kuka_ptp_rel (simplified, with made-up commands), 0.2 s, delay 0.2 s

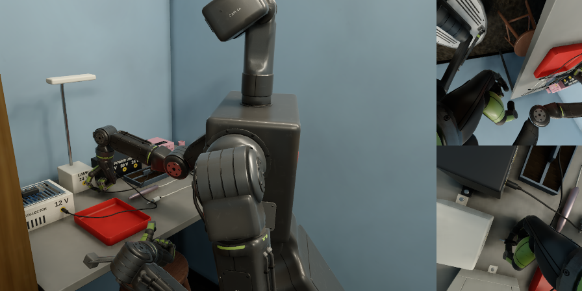R joints 45 15 3 57 12 -96 126, 623 -345 21, 55 43 -72, -48 -54 -69, 0, tips 17 35 107, 19 54 108, 6 45 63, -10 43 56, -22 42 51. L joints -16 13 -17 130 65 -79 128, 261 -32 98, 11 -97 19, 12 21 97, 14, tips 17 -27 106, 17 -67 107, 7 -44 74, -10 -41 66, -22 -39 59. Torso joints 426. Base. Camera -28 733 624, 16 -93 -33, -98 -18 2

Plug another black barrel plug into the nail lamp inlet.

R: PTP_REL {A1 0.99, A2 0.02, A3 -0.03, A4 -1.73, A5 -0.23, A6 0.70, A7 0.16}
L: GRIP(14.5)
